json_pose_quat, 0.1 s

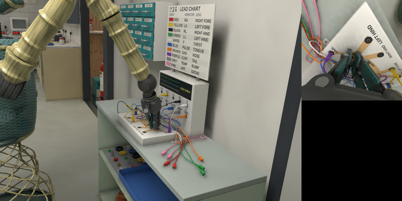R 686 -420 835, 31 14 -94, -45 89 -1, 11. Base. Camera 56 -1498 1328, 47 84 -29, 88 -47 4
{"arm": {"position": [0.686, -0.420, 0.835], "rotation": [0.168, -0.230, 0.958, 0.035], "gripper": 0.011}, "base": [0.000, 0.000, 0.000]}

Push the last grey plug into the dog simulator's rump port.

{"arm": {"position": [0.687, -0.420, 0.824], "rotation": [0.164, -0.230, 0.958, 0.036], "gripper": 0.000}}
